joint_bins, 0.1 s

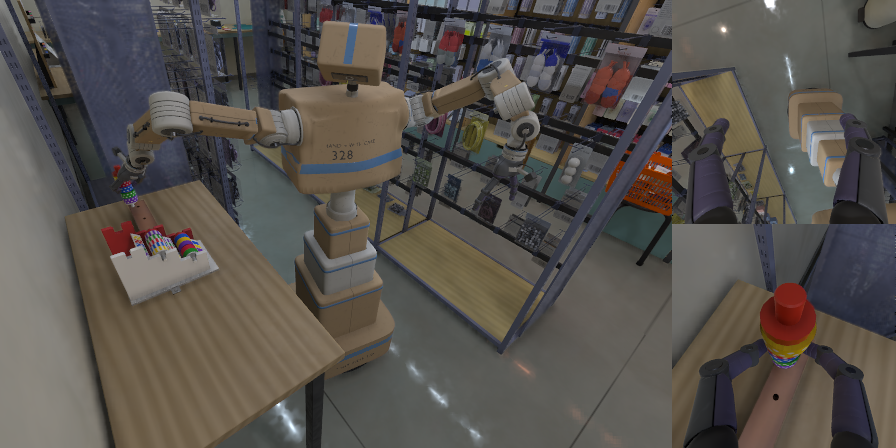R joints -39 120 -103 102 18 -5 -28, -209 -748 130, -53 -39 -75, -58 82 -2, 36, tips 0 -26 146, 0 27 146. L joints 130 21 -126 76 -81 39 -134, 453 280 235, 0 0 -100, 0 -100 0, 126, tips 0 75 146, 0 -74 147. Torso joints 497. Base. Camera 1016 -545 772, -71 37 -60, 42 90 5

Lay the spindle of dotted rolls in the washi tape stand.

141 132 116 113 142 150 135 43 128 128 128 128 128 128 128 128 128 128 128 128 128 255 128 128 128 128 128 128 128 128 128 128
